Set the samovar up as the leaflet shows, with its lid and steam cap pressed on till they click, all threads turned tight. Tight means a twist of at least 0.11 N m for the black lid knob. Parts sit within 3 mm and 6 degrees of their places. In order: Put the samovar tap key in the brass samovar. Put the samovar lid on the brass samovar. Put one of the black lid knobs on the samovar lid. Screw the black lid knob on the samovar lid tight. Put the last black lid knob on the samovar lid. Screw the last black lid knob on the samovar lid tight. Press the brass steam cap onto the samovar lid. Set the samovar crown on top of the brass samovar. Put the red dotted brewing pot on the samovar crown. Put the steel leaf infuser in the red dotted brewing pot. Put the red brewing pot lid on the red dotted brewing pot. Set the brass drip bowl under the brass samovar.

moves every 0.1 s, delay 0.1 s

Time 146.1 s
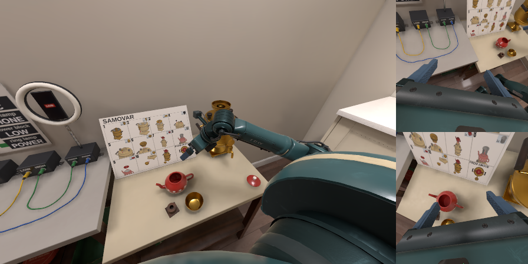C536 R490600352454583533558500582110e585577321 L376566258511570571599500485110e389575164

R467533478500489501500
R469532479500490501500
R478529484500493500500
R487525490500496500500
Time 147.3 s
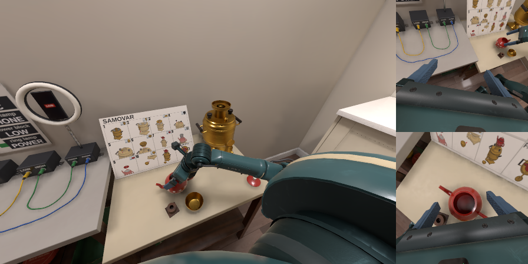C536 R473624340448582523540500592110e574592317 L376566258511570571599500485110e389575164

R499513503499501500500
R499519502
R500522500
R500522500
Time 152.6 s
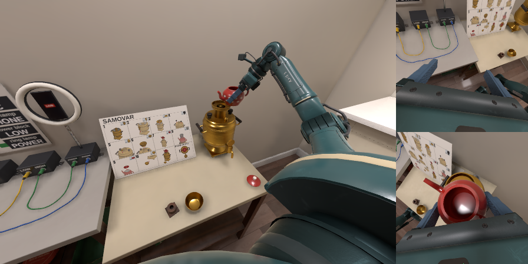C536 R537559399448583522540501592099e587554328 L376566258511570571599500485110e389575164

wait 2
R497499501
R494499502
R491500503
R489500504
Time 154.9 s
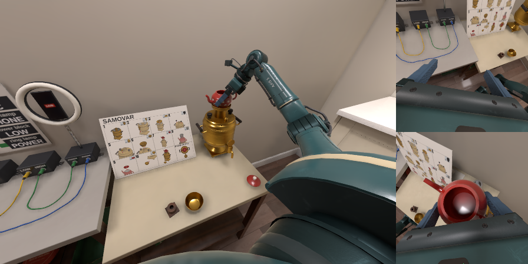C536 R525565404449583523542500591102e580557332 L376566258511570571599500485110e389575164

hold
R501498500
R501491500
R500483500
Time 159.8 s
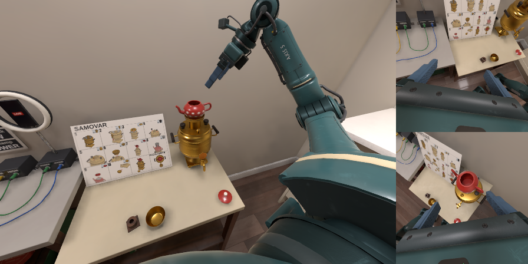C536 R512535376449583523542500591109e580544332 L376566258511570571599500485110e387575164

B488461508
B488461508
B489461507
B489462507
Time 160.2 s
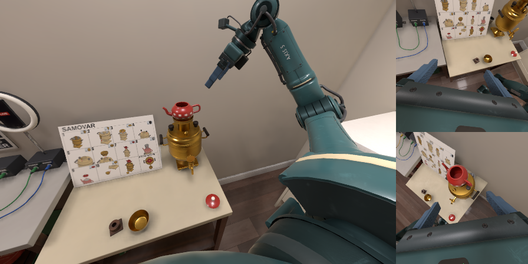C536 R512535376449583523542500591109e580544332 L376566258511570571599500485110e387575164

B489464507
B490465507
B490467507
B491469507
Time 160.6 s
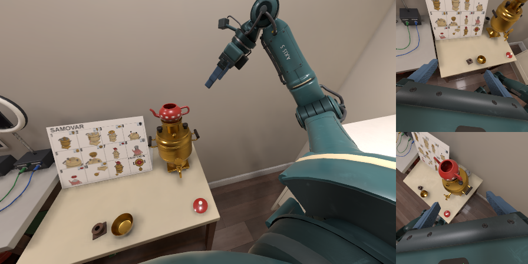C536 R512534376449583523542500591109e580544332 L376566258511570571599500485110e387575164

B492472506
B492474505
B493477504
B494479504
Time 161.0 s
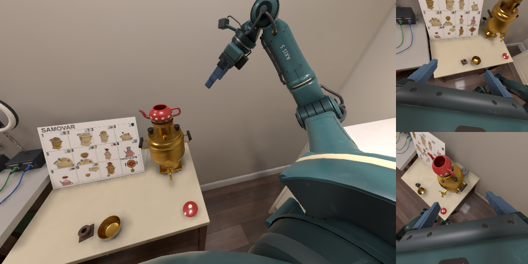C536 R512535376449583523542500591109e580544333 L376566258511570571599500485110e387575164

B495482504
B495486503
B496489502
B498492501
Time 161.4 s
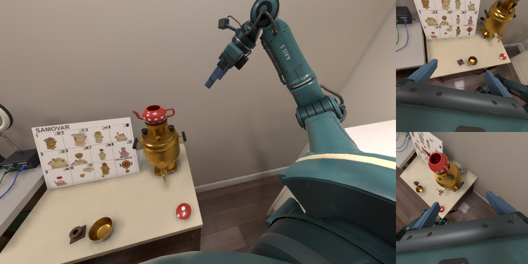C536 R512535376449583523542500591109e581544333 L376566258511570571599500485110e388575164

hold
B500498501
B498497505
B497494510
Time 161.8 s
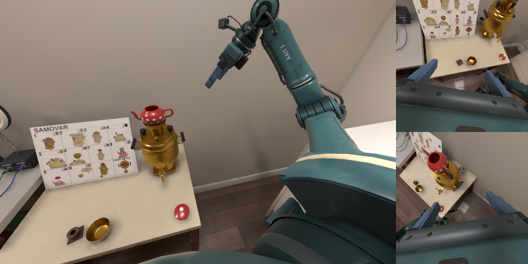C536 R512534376449583523542500591109e582544333 L376566258511570571599500485110e389575164

B496491516
B494487521
B493484526
B491481531
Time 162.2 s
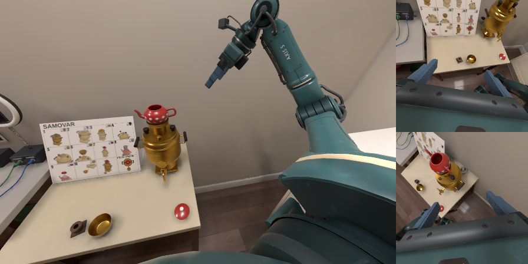C536 R512535376449583523542500591109e582544332 L376566258511570571599500485110e388575165

B490478536
B489475541
B489472545
B488469549
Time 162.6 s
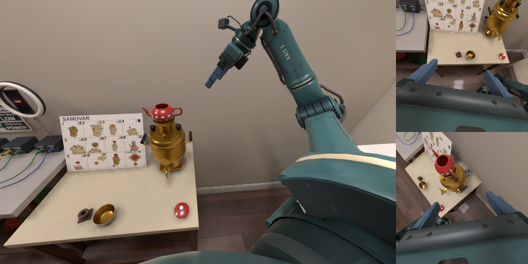C536 R512534376449583523542500591109e582544332 L376566258511570571599500485110e386575166

B487467552
B486466555
B485465558
B485463561
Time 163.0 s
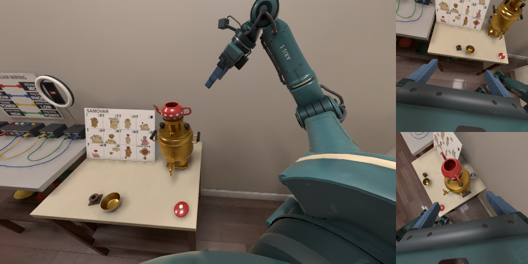C536 R512535376449583523542500591109e582544331 L376566258511570571599500485110e386575166

B484461563
B484460564
B484459565
B484459566
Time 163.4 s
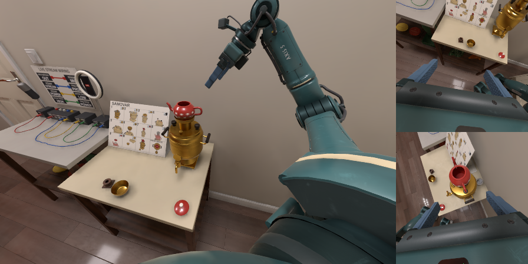C536 R512534376449583523542500591109e582544331 L376566258511570571599500485110e385575167

B484460565
B484460565
B484460564
B484461562
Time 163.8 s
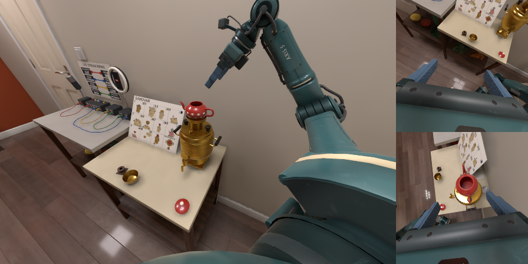C536 R512534376449583523542500591109e582544331 L376566258511570571599500485110e385575167

B485462561
B485464559
B486466556
B487468553
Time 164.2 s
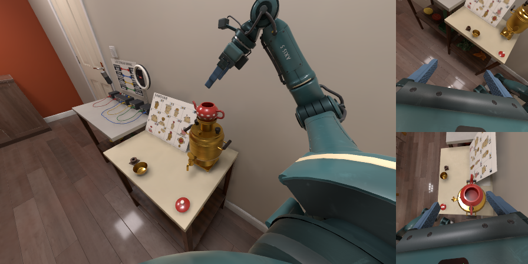C536 R512535376449583523542500591109e582544331 L376566258511570571599500485110e386575166

B488470549
B488472545
B489474541
B490477537
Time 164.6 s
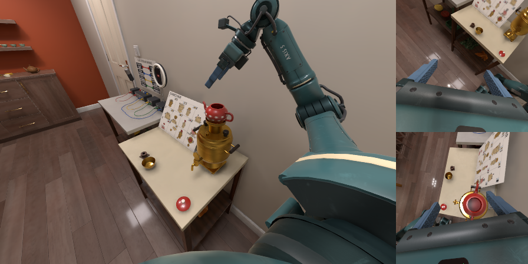C536 R512535376449583523542500591109e581544332 L376566258511570571599500485110e386575166

B491481532
B493484527
B494487522
B496490516
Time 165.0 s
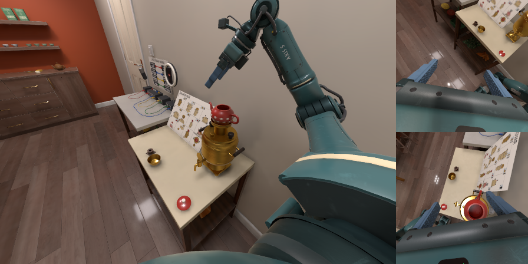C536 R512534376449583523542500591109e581544332 L376566258511570571599500485110e388575165

B497493511
hold
hold
hold
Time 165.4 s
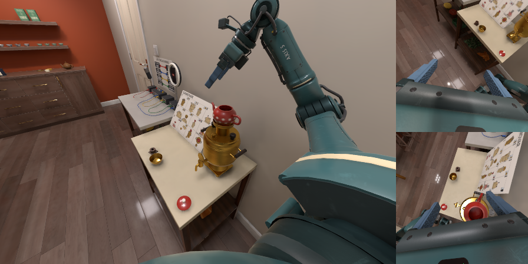C536 R512535376449583523542500591109e581544333 L376566258511570571599500485110e389575164

hold
hold
R508505505499497496469
R517512512498494492500e501496500
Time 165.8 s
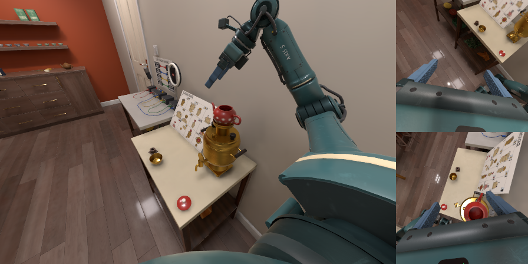C536 R512535376450583523541500591109e581544333 L376566258511570571599500485110e389575164

R525518519497491488500e503489498 Le500500500
R532521523497490485500e501486499
R537523526496488483500e496486501
R539526527495487481500e493485502
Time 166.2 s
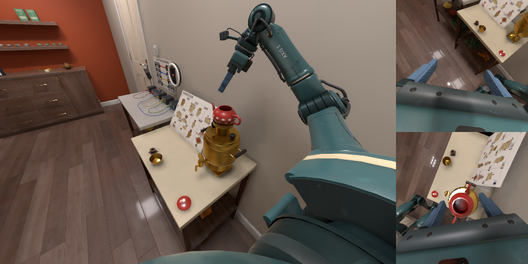C536 R524543384464592513528498596078e582541333 L376566258511570571599500485110e389575164

R539530528496487481500e492484503
R537533527497486482500
R531540522498487485500
R523547516499488488500
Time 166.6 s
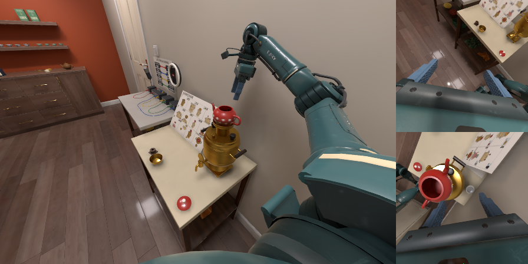C536 R541557396488599501507500600078e578535334 L376566258511570571599500485110e389575164

R516551511500489490500
R511553508500490493500
R507554506501492495500
R506554505501494497500
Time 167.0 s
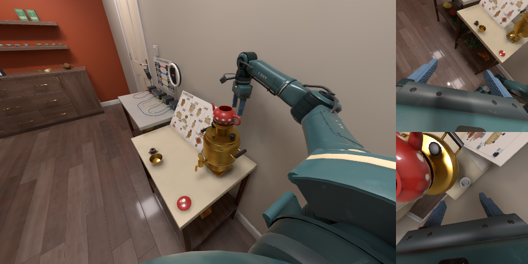C536 R547579400501600499492501600078e578541335 L376566258511570571599500485110e389575164

R505549504500496498500
R505544504500498499500
R503537504
R503530503
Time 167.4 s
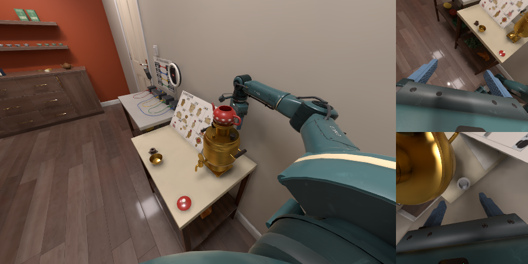C536 R550599402504600500486501599078e580547334 L376566258511570571599500485110e389575164

R501521502
R501513501
R501507500
R500504500
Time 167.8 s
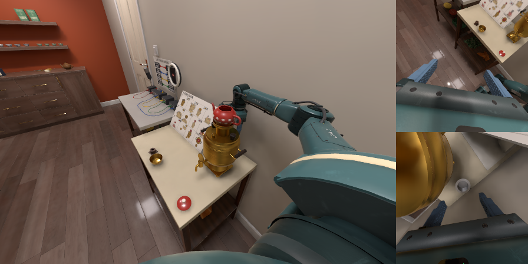C536 R550607402504600500486501599078e579551334 L376566258511570571599500485110e389575164

hold
hold
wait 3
R502506500
R504513500500501501500
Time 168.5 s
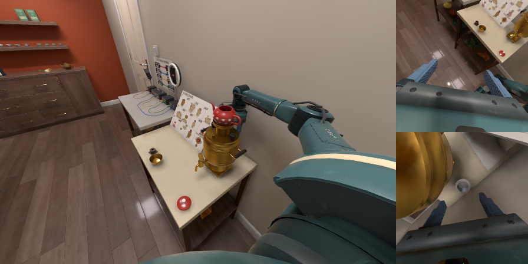C536 R550608402504600500486500599078e579551334 L376566258511570571599500485110e389575164

R504518500
R504519501500501500500
R503520501500501500500
R502521501
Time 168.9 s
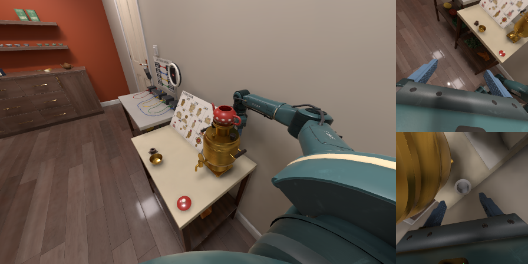C536 R552615402503600500487500599078e579553333 L376566258511570571599500485110e389575164

R501521501
R501521501
R501521501
R501521501
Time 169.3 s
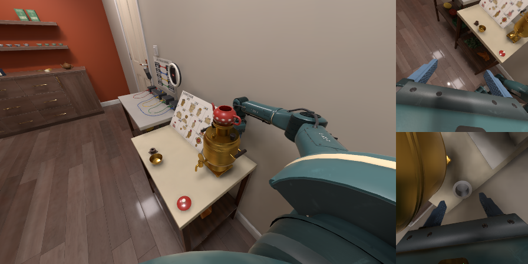C536 R553624403503600500488500599078e578556334 L376566258511570571599500485110e389575164

R499521501
R499520500
R500516500
R500512500
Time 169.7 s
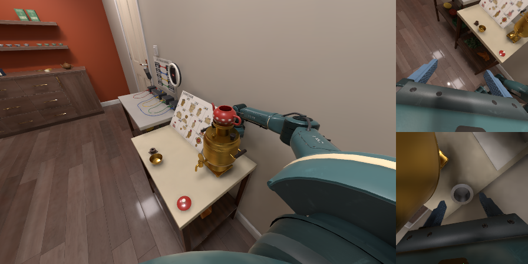C536 R553633403503600500488501599078e575560334 L376566258511570571599500485110e389575164

R501508500
R500504500
hold
R500501500
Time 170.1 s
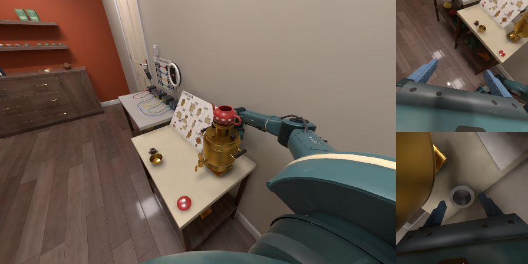C536 R553636403503600500488500599078e574561334 L376566258511570571599500485110e389575164

hold
R500500500
hold
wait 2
R500506500
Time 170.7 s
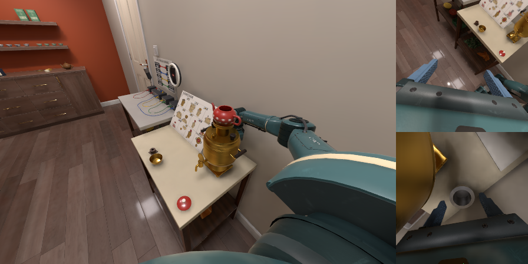C536 R553637403503600500488500599078e574561334 L376566258511570571599500485110e389575164

R500511500
R500513500
R500510500
hold
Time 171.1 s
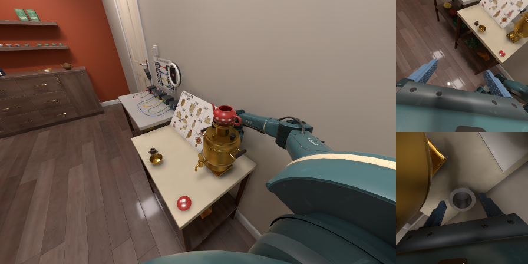C536 R553640403503600500488500599078e572563334 L376566258511570571599500485110e389575164

R500501500
R500500500500500500497
hold
R500500500500500500497
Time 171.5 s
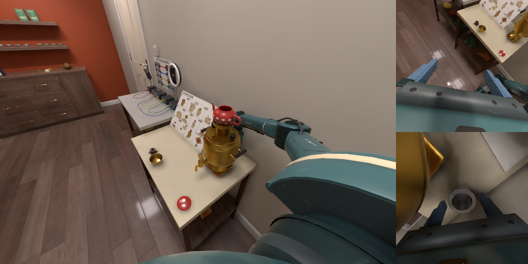C536 R553641403503600500488500599075e572564334 L376566258511570571599500485110e389575164

hold
R500500500500500500497
hold
R500500500500500500497
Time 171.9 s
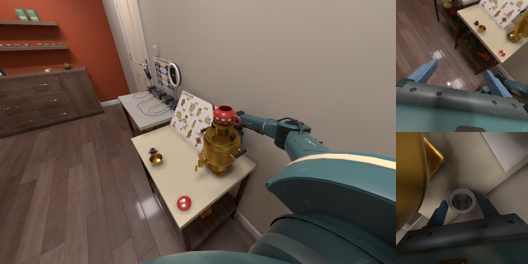C536 R553641403503600500488500599069e572564334 L376566258511570571599500485110e389575164

hold
R500500500500500500497
hold
R500500500500500500497
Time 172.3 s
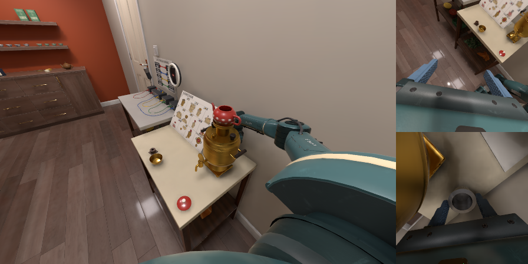C536 R553641403503600500488500599064e572564334 L376566258511570571599500485110e389575164

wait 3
R500491500
R500482500
R501476500
R500474500
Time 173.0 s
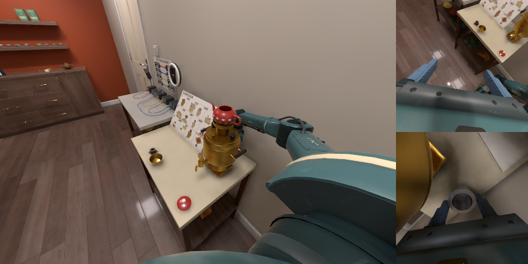C536 R553638403503600500488500599063e574562334 L376566258511570571599500485110e389575164

R500473500
R500473499
R500473499
R499473499
